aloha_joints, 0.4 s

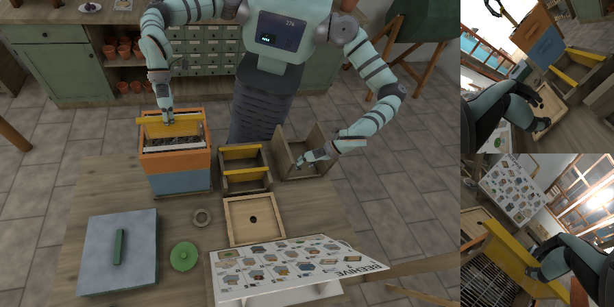R joints 76 58 -56 78 104 -74 28, 612 -221 445, 0 0 -100, 88 48 0, 15, tips 13 24 104, 18 52 105, 3 52 105. L joints 40 62 -42 93 109 -65 -18, 489 260 265, 0 0 -100, -49 87 0, 31, tips 12 -18 104, 18 -61 105, 4 -61 105. Torso joints 341. Base. Camera 1032 82 985, -56 -12 -82, -33 94 8
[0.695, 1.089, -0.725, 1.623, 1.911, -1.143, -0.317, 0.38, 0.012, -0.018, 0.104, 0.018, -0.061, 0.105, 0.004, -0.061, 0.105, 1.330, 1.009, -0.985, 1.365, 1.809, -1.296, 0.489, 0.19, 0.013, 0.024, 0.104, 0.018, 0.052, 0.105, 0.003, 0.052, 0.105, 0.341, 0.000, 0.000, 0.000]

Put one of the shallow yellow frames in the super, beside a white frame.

[0.695, 1.088, -0.725, 1.623, 1.910, -1.143, -0.316, 0.38, 0.012, -0.017, 0.104, 0.018, -0.061, 0.105, 0.004, -0.061, 0.105, 1.308, 1.001, -0.988, 1.366, 1.782, -1.271, 0.483, 0.00, 0.014, 0.039, 0.099, 0.017, 0.043, 0.102, 0.004, 0.047, 0.103, 0.341, 0.000, 0.000, 0.000]
